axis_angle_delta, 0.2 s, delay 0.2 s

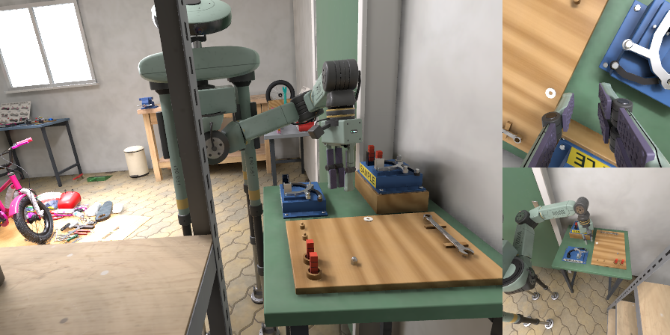R 542 321 906, 14 -3 -99, -94 -32 -13, 30. Base. Camera 1189 60 1177, -95 7 -31, 10 99 -9

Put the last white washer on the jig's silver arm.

position: 5.3 3.4 -2.3; rotation: 0.17 -0.27 -0.95 25.2
base: 0.0 0.0 0.0
